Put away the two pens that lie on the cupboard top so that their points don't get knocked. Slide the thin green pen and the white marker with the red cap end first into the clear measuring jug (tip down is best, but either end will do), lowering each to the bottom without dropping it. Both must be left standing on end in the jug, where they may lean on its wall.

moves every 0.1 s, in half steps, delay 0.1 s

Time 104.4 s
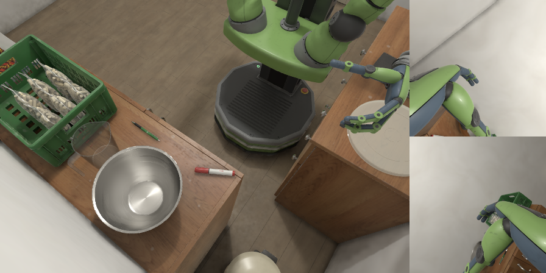C563 R461615459515503401401504485118t515472641i523610644m506610644e528612599 L567616334400502498498492600118t515527641i523390644m506390644e656586444

hold
Li499500500m500502500
Li497500500m499521499
Li495500500m498554481
Li494500500m500567457
Li495500500m502550443
Lm502522459
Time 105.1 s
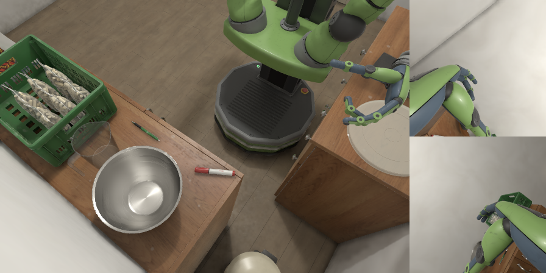C563 R461615459515503401401504485118t515472641i523610644m506610644e528612599 L567616334400502498498492600087t515528641i516390644m506461602e656586444

hold
Lm500501494
Lt500499501i500501500
L494504501t500494502i500506500
L486510502500502497500t500489502i500512500
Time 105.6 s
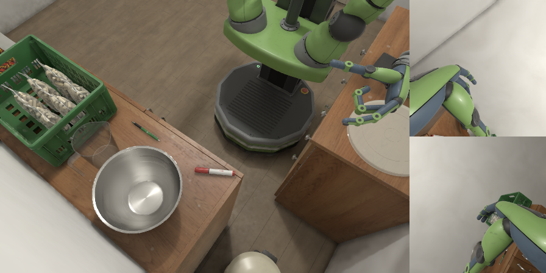C563 R461615459515503401401504485118t515472641i523610644m506610644e528612599 L567616334400502498498492600082t515526642i515392644m506467581e656586444

L471520506498504496500t500490501i500512500
L457530509497506493500t500492503i500512500
L441544510496510492500t500489500i500512500
L426554514495512489500t500491500i500512500
L414564515495514489500t500489499i500512500
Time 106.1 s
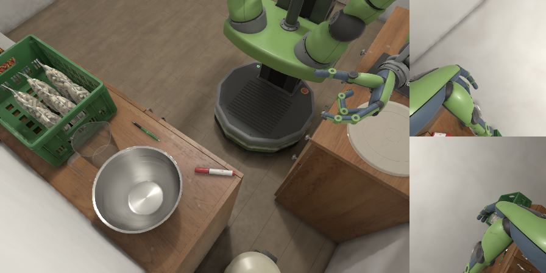C563 R461615459515503401401504485118t515472641i523610644m506610644e528612599 L558624336400507503503494600053t515508644i515412644m506467581e654587438

L405570516495514487500t500495500i500512500
L400574517495514487500i500512500
L396574519493516485500t500494499i500512500
L397574521493516485500t500494501i500511500
L397574521493516485500t500490501i500505500
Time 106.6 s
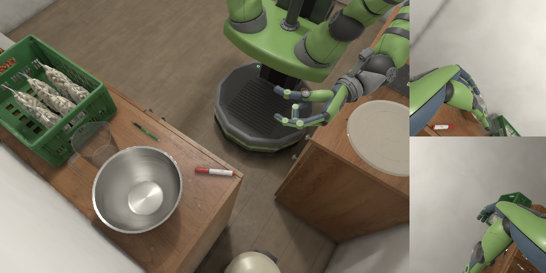C563 R461615459515503401401504485118t515472641i523610644m506610644e528612599 L537640340402517514513497599038t515501645i515431644m506466581e647589424

R502498501 L397576521495514487500t500489501i500504500
L396576519495514487500t500489501
L396576519495514487500t499493501i500501500
L396574519492516487500t499497501i500504499m500501498
L397576518493516485500t499498500i499500500m500501500
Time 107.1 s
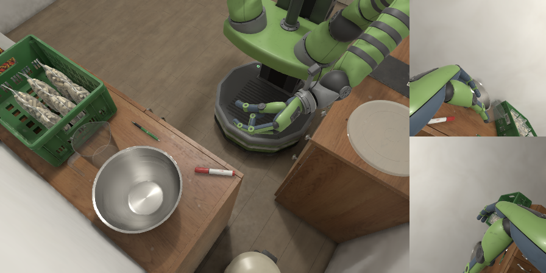C563 R461615459515503401401504485118t515472641i523610644m506610644e528612599 L515657344407528523524499597024t516489647i515436644m506466581e634594408

L397574518493516485500t499496500i500499500
L397574521493516485500t499497500
L397576521495514487500t499496500
L397576521495514487500t499496500
L396574519494514488500t499496500e414550452
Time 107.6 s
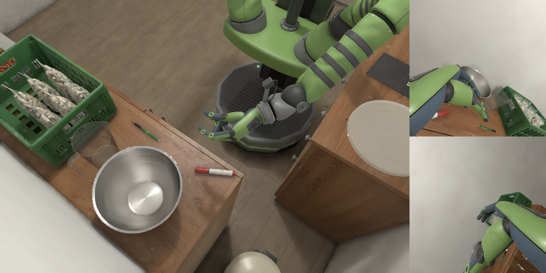C563 R461615459515503401401504485118t515472641i523610644m506610644e528612599 L493673348413538533535500594022t516487647i515435644m506465581e617602396

L396574519492516487500i500504499m501501499
L397574521492516487500i500501500m500501500
L397574521493514485500t499497500i500502499
L399574522495514487500t499496501i500502500m500501497
L405574521494512488500t499499500i500500501m500501500
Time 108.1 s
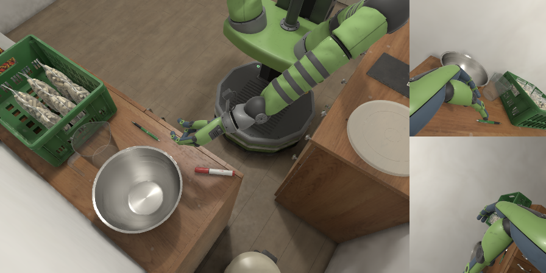C563 R461615459515503401401504485118t515472641i523610644m506610644e528612599 L471690353422548540546501589018t516484647i515437643m506465580e599615387

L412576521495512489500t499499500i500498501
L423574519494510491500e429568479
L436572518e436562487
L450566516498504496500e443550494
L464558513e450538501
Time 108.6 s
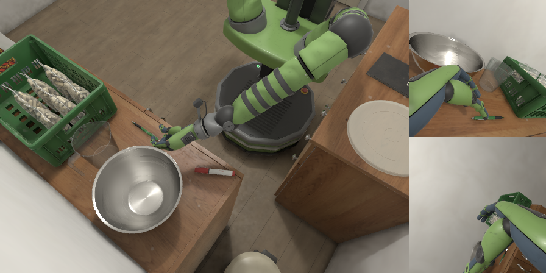C563 R461615459515503401401504485118t515472641i523610644m506610644e528612599 L455706357428554544552500585019t516485647i515435644m506465580e584628383

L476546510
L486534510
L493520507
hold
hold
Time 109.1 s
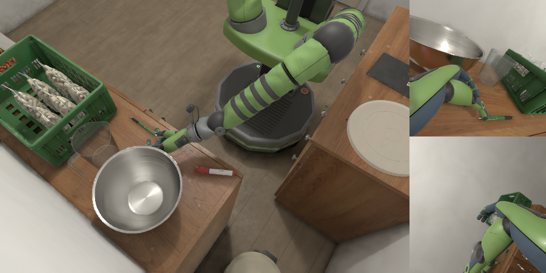C563 R461615459515503401401504485118t515472641i523610644m506610644e528612599 L451714359429555544552500585019t516485647i515435644m506465580e578632384

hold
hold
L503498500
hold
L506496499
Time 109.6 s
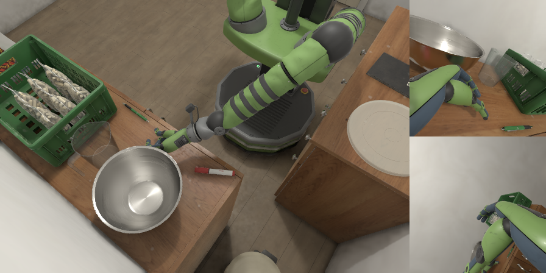C563 R461615459515503401401504485118t515472641i523610644m506610644e528612599 L451714359429555544552500585019t516485647i515435644m506465580e578632384

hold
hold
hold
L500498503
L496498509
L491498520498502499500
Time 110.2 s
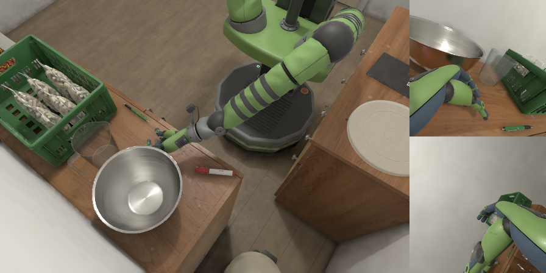C563 R461615459515503401401504485118t515472641i523610644m506610644e528612599 L452714359429555544552500585019t516485647i515435644m506465580e578632385

L483496537
L478496553
L470496567500502500500
L466496576
L464496575500502500500
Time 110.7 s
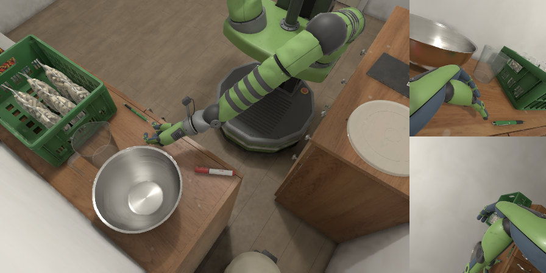C563 R461615459515503401401504485118t515472641i523610644m506610644e528612599 L447714368430555545553500585019t516485647i515435644m506465580e571628392

L469496569e463488545
L476498554
L484498540
L491496523
hold
